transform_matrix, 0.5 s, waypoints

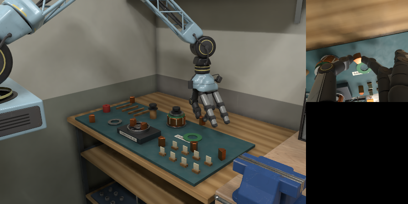R 787 -121 79, -2 -4 -100, -18 -98 5, 19, tips 0 -22 176, 30 112 167, 0 20 178, -30 112 167. Camera -25 -826 497, 59 74 -32, 78 -63 -3
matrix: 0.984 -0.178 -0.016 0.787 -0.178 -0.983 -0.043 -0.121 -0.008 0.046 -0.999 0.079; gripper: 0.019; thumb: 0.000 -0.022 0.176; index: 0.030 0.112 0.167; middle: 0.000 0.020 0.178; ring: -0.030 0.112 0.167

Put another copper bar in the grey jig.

matrix: 0.965 -0.261 -0.021 0.687 -0.262 -0.964 -0.045 -0.044 -0.009 0.049 -0.999 0.130; gripper: 0.004; thumb: 0.000 -0.012 0.172; index: 0.030 0.105 0.172; middle: 0.000 0.005 0.172; ring: -0.030 0.105 0.172
